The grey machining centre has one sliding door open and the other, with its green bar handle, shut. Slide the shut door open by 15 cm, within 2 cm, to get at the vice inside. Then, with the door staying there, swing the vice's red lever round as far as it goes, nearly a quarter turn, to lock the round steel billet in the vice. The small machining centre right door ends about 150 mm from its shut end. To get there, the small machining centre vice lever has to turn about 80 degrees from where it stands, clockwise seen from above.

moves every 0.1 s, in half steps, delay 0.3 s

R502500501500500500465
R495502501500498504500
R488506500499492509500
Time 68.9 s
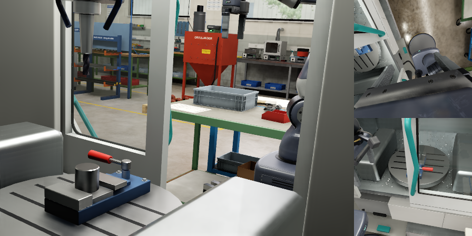C512 R547501609501600500555500584110e627469596

R479512499499486513500
R471516499499484518500
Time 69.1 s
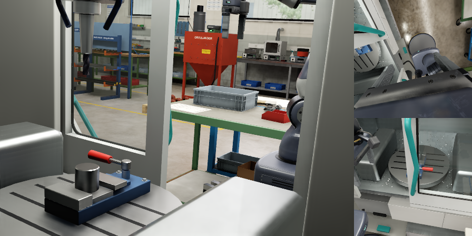C512 R547501609499600500555500584099e628469596

R464520497498480522500
R462522498499476525500
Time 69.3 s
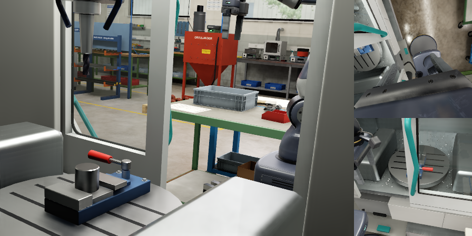C512 R545502609495600499550503586081e629469596

R460522497498476527500
R458522496498476527500
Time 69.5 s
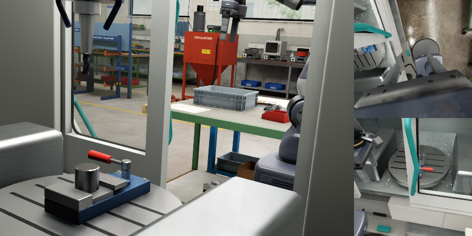C512 R541505609487599498543507590075e630469596

R458522496498476527500
R458522496498476527500
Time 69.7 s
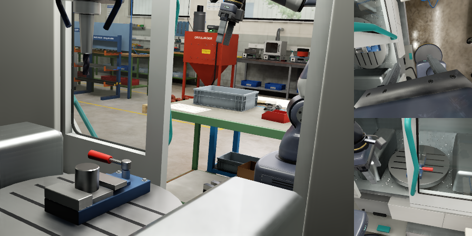C512 R536507608478597496534512593075e631470595

R459522494498476527500
R462520493498476527500
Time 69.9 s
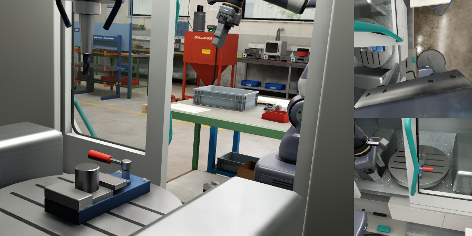C512 R532510608469595493524515596075e633470595

R462520493498474527500
R460520492498474527500
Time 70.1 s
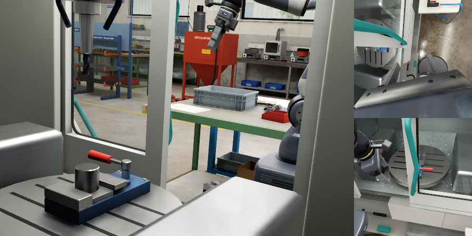C512 R527512607460591488513518597075e633470594

R460522492498476527500
R460522492497476528500
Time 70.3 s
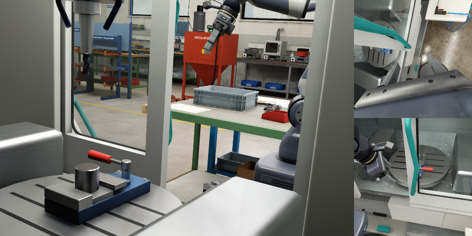C512 R523514606453587483502520598075e633470594

R461520491497476528500
R462518489498474527500
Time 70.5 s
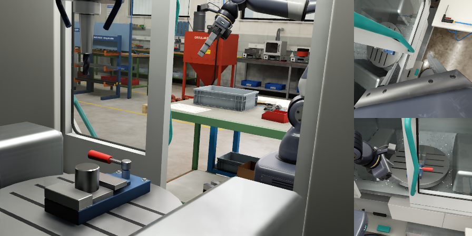C512 R518517605446581478491520598075e632470593

R462518489499474525500
R462518489498476527500
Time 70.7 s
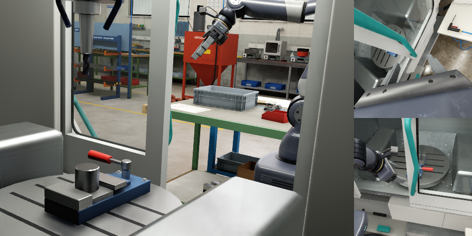C512 R514519604440575472480520596075e630470593

R463518487498476527500
R466516487498476527500
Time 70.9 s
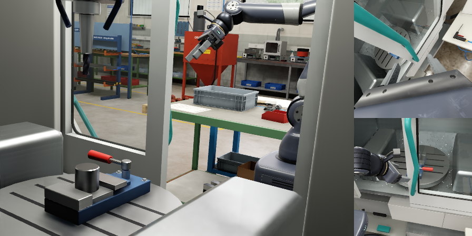C512 R510521603437569465469518593075e627469594

R465518484500474528500
R465518484500474528500
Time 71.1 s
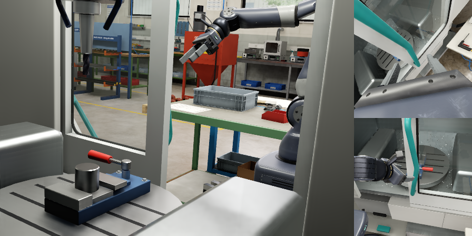C512 R506523601433562459459515590075e623469595

R468516483498478527500
R473512483497480524500
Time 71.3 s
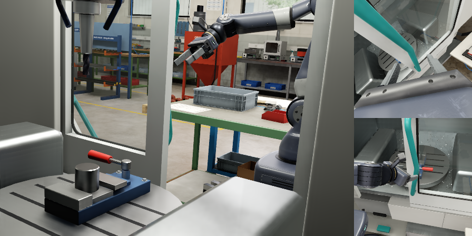C512 R502525600431555452449511585075e618468597

R477510484499484518500
R482508484500490512500
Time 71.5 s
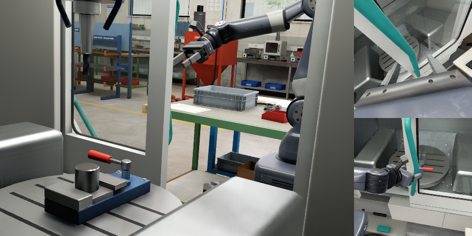C512 R498527598431548446441506581075e613468599

R488506488499494506500
R496504495
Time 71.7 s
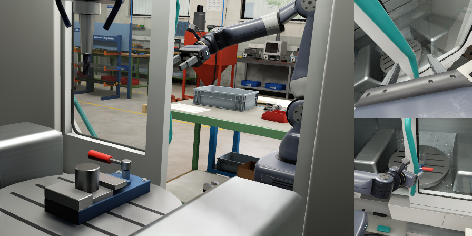C512 R495529596431543441436502577075e608469601

hold
hold
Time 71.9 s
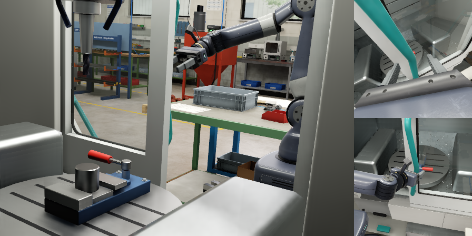C512 R494530594431541440434500575075e606469602

hold
hold
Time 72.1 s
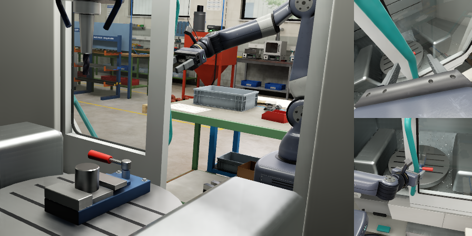C512 R493530594432540439434501575075e606469602

R502498501
R503496502
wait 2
R499500497500500500480
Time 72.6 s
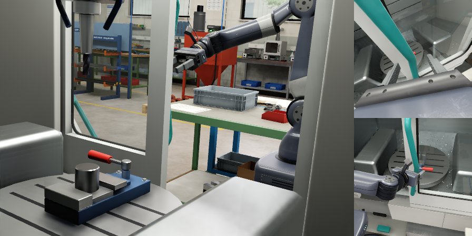C512 R493530594432540439434501575075e606469602

R485508482
R473514467500500500473
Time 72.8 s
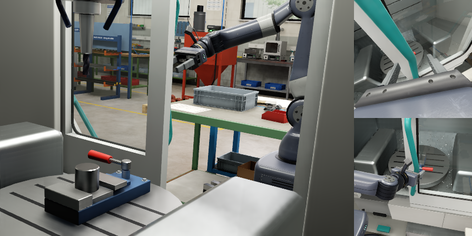C512 R494529594432540439434500575075e606469602

R469518467
R475514476
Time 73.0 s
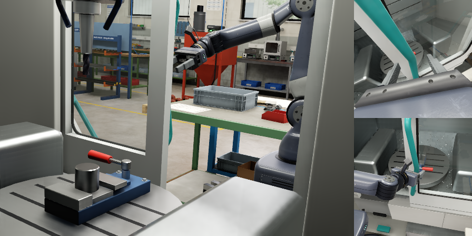C512 R493530594431540439434500575066e605469602

R486508485
hold
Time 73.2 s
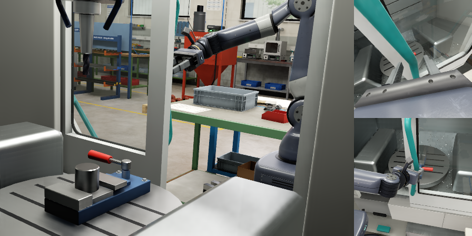C512 R490532590432541439434501575048e602469603

hold
R503498502500500500460
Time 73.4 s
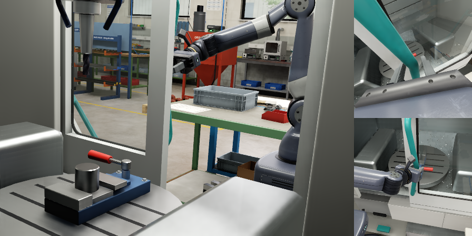C512 R487533587432541439434501575044e600470603

R502498501500500500460
R502498501500500500460
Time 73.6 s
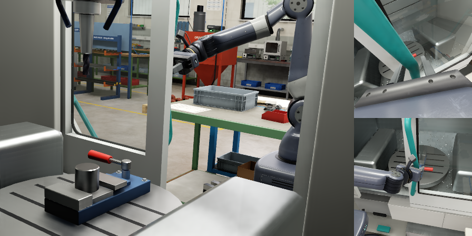C512 R487533587432541439434500575044e600470603

hold
hold
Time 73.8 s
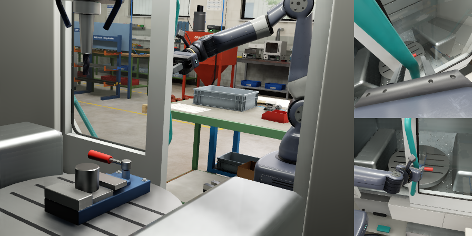C512 R487533587432541439434501575036e600470603

hold
R500498504
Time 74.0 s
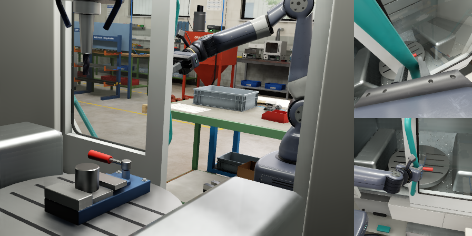C512 R487533587432541439434501575028e600470603

R488498512
R473498521
R450498536
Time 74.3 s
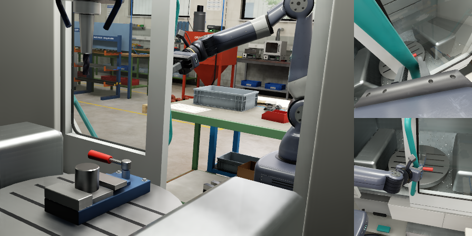C512 R487533587432541439434501575028e600470603

R429498548
R410498560
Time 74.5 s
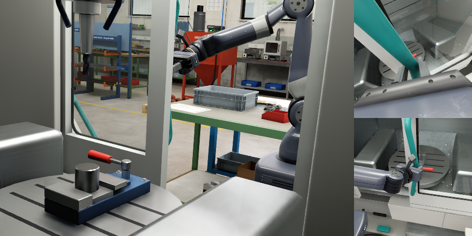C512 R486533587433541438433501574028e599470603

R404496566
R411496563501506503500
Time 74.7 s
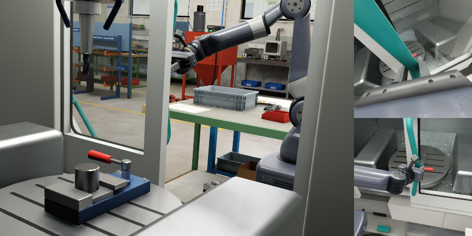C512 R482533590434541437432501573029e593471605

R419496556
R432496547
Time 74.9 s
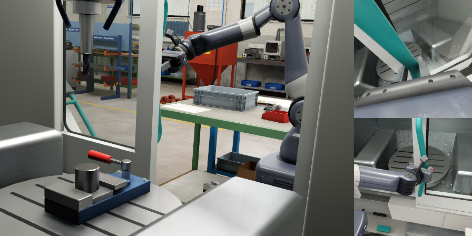C512 R473534596434541437432501573029e585474608

R442494542
R453494535
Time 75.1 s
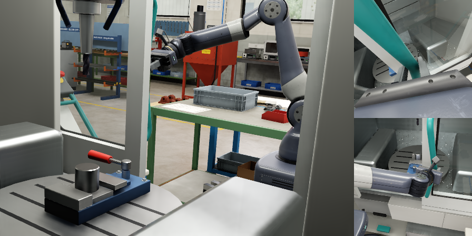C512 R465534601434541438432501573029e579477612

R462494528
R474494519
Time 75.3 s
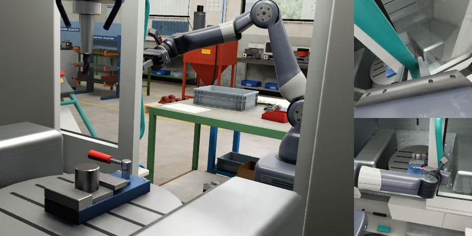C512 R460534605434541438432501573028e574480614

hold
hold
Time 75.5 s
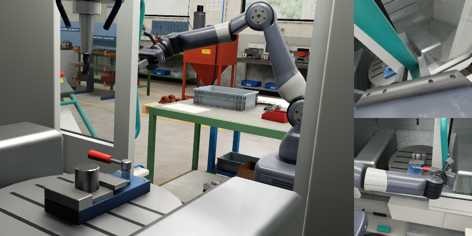C512 R456534607434541438432501573028e571481615

hold
R493494508501504503519
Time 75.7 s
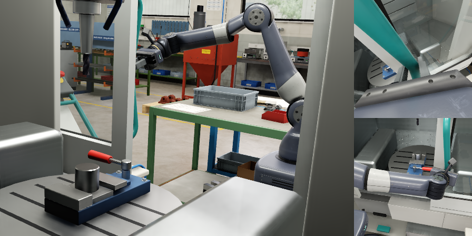C512 R456534607433541438432501573028e570482616

hold
hold
hold
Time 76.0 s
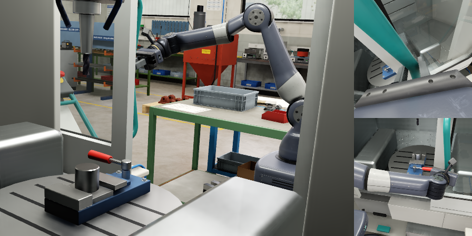C512 R456534607433541438432501573028e571482616

hold
hold
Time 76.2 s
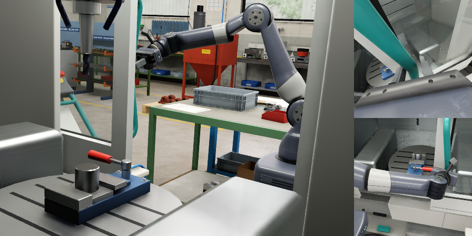C512 R454533608432541439433501574047e570482616

R510494506500502500517
R525488517
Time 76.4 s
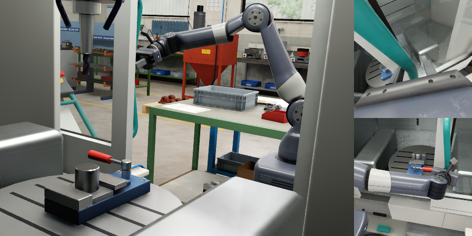C512 R454533608432541439433500575047e570482616

R547480526
R567476529499504497500
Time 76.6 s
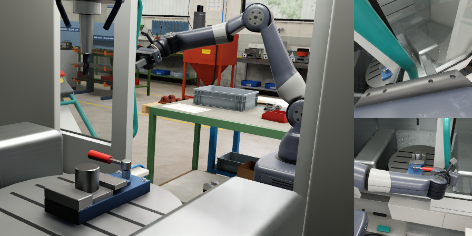C512 R455533609432541439434500575056e571481615

R583478517496510491500
R598488501494518482500
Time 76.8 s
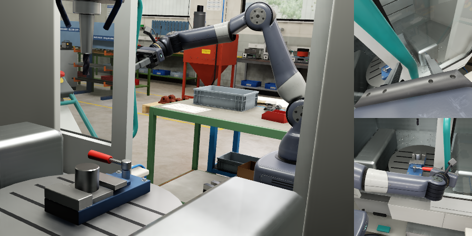C512 R459531611431541440434500575064e575479616

R599500476495522478500
R591512454495524478500
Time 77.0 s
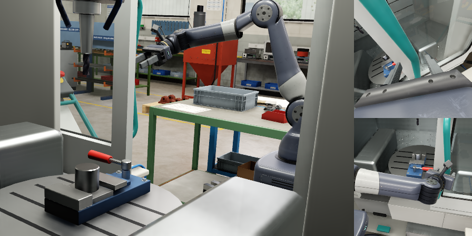C512 R468529614430542442437503578064e582476614

R577522434493524477500
R557528422493524477500
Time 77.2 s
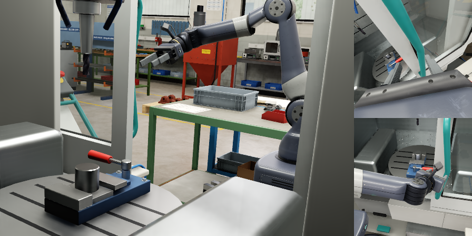C512 R478529612429546446444510582064e593472609

R537534412493524477500
R516536407493524477500
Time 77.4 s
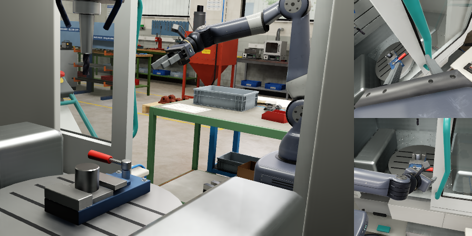C512 R487531604428551452453516587064e603469603

R498540407493524477500
R479542410493524477500
